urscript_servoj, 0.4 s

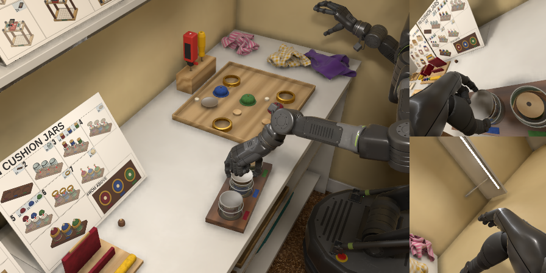R joints -20 10 16 141 2 -18 4, 410 -321 183, 89 -22 -41, 43 9 90, 96, tips 15 -12 123, 21 106 124, 4 106 125, -13 107 122, -28 104 102. L joints 95 99 -103 111 -126 53 -125, 390 546 84, 2 1 -100, -87 -49 -2, 40, tips 15 -10 124, 15 -85 125, 6 -43 70, -10 -41 62, -21 -40 56. Torso joints 263. Base. Camera 43 1491 1025, 34 -70 -63, -90 -44 0
servoj([-0.3412, 0.1784, 0.2808, 2.4646, 0.0283, -0.3144, 0.0693]) # right
rq_move(0) # right
set_thumb([0.015, -0.012, 0.123]) # right
set_index([0.021, 0.106, 0.124]) # right
set_middle([0.004, 0.106, 0.125]) # right
set_ring([-0.013, 0.107, 0.122]) # right
set_little([-0.028, 0.104, 0.102]) # right
servoj([1.6524, 1.7328, -1.7920, 1.9452, -2.1930, 0.9258, -2.1818]) # left
rq_move(149) # left
set_thumb([0.015, -0.010, 0.124]) # left
set_index([0.015, -0.085, 0.125]) # left
set_middle([0.006, -0.043, 0.070]) # left
set_ring([-0.010, -0.041, 0.062]) # left
set_little([-0.021, -0.040, 0.056]) # left
set_torso([0.263])
set_base([0.000, 0.000, 0.0000])

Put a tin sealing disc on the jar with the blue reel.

servoj([1.6285, 1.7221, -1.8168, 1.9363, -2.2286, 0.8868, -2.1438]) # left
rq_move(188) # left
set_thumb([0.016, -0.013, 0.124]) # left
set_index([0.015, -0.081, 0.125]) # left
set_little([-0.021, -0.040, 0.055]) # left
